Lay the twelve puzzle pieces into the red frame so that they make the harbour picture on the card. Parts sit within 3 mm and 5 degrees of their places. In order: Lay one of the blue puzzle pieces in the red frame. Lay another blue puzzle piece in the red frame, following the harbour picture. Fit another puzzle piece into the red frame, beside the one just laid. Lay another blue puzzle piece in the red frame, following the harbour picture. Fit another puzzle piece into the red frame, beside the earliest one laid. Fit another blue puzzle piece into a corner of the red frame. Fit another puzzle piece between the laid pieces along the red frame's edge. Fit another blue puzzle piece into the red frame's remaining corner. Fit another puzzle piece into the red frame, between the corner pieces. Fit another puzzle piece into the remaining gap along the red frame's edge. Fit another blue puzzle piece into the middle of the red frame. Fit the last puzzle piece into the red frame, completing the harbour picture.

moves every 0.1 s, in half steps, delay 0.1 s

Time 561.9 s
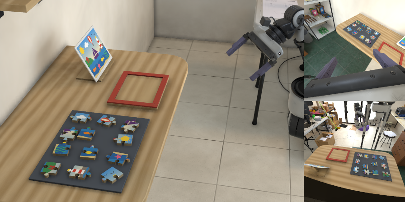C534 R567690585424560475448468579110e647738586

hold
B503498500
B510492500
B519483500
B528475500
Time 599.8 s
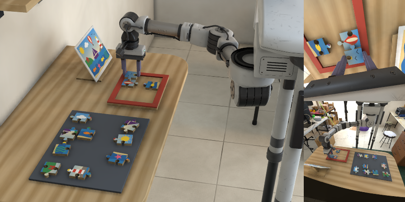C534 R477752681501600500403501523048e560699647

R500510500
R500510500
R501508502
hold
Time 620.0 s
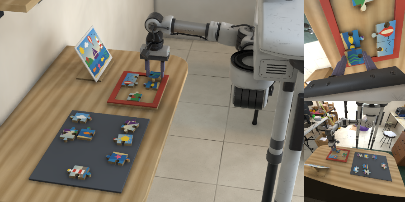C534 R501750676501600502402500522048e587698647

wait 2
R499504498
R499510498498502501500
R499510498
R500508500
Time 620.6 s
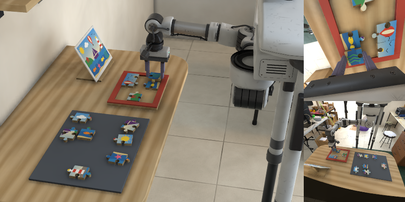C534 R501751675501600501403500523048e587699647

R500506500
R500508500
R500510500
R500510500
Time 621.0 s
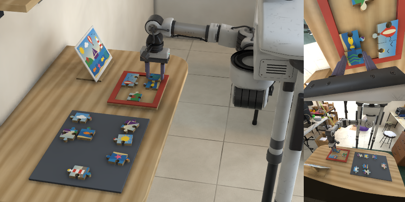C534 R501752675500600501403500523048e587699647

R500508500
R501508502
hold
hold
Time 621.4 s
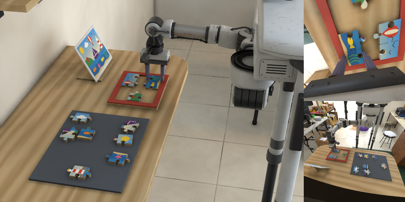C534 R501754675500600501403500523048e587700647

R500500500
hold
hold
R500500500500500500510
R500500500500500500507
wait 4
R500492500
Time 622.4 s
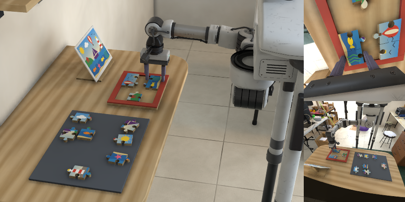C534 R501754675500600501403500523055e587700647

R499476498
R487466482500502500500
R464468451500508500500
R445476424499522498504
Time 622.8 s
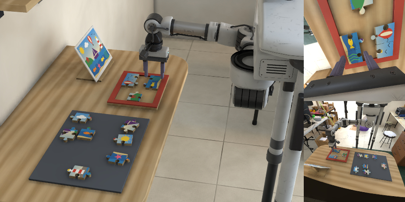C534 R499749673500600501403500524055e586698647

R432486408499538498500
R427494402500552500500
R425500398498560501500
R425500398498562501500e428506501
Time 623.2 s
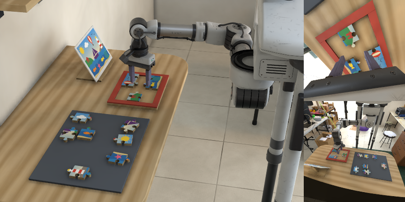C534 R484747653501600501415500552059e576696648

R426500400497562499500e421506497
R426500400499562498500e419502492
R426500400500562500500
R426500400500562500500
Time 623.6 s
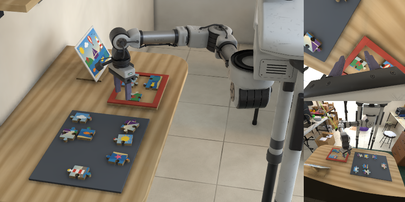C534 R468747632501600500446500584059e559696647

R426500400500564500500
R426500400500564500500
R425500401498562501500
R427500402498556501500
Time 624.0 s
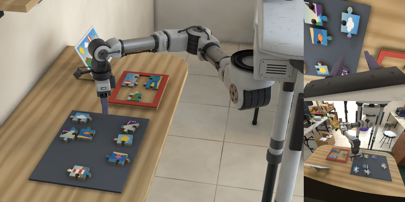C534 R452747610501600500489500599059e539695642

R432500408500550500500
R441502422500536500500e429506456
R454502440500520500500
R470504459500508500500
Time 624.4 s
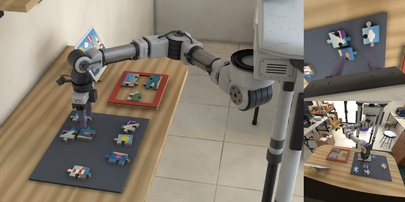C534 R439747592501600500521500598059e521695633

R481506474
R489508485
R495510494
R497508499
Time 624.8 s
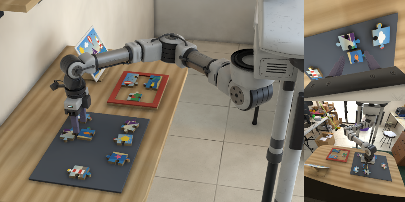C534 R435748587500600500523500597059e515695628

hold
hold
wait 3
R502510499501500502500
R504522498502502504500
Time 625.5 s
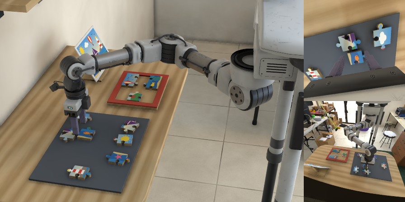C534 R434749587500600500523500597059e515696628

R503526501
R500522500
R500516500
R500512500
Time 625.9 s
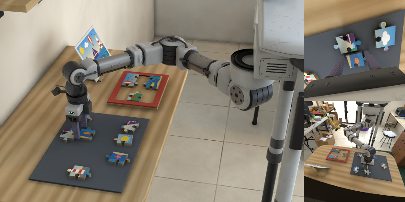C534 R435754587499600501524500597059e516698629

hold
R500502500
R500500500502500499460
R500500500502500499460
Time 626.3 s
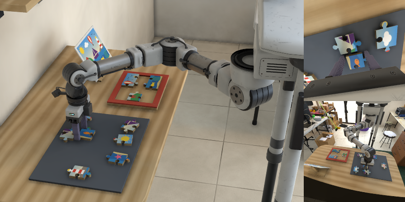C534 R435755587499600501523499597059e516699629

R500500500500500500460
hold
R500500500500500500460
R500500500500500500490
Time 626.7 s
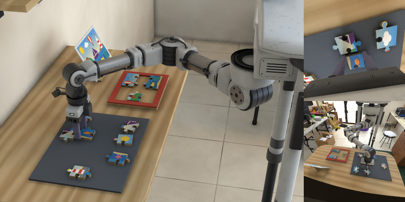C534 R435755587499600501524499597048e516699628

R500500500500500500490
R500500500500500500490
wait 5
R500484500
R505468502500498500500
R525458521500492500500
